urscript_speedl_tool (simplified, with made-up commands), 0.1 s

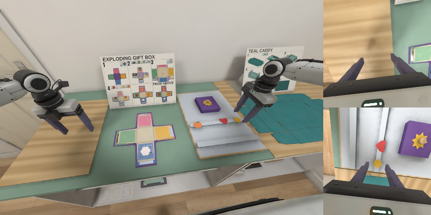R 414 442 386, 0 100 0, -13 0 99, 62. L -385 441 294, 0 100 0, 99 0 14, 104. Base. Head -10 45. Camera 505, 0 71 71, 100 0 0

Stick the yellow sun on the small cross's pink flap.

right: speedl(in_tool([-0.007, 0.003, 0.046, 0.00, 0.00, 0.00]), a=5)
right: rq_move(131)
left: speedl(in_tool([0.000, 0.000, 0.000, 0.00, 0.00, 0.00]), a=5)
left: rq_move(49)
set_base([0.000, 0.000, 0.00])
set_head([0.00, 0.00])
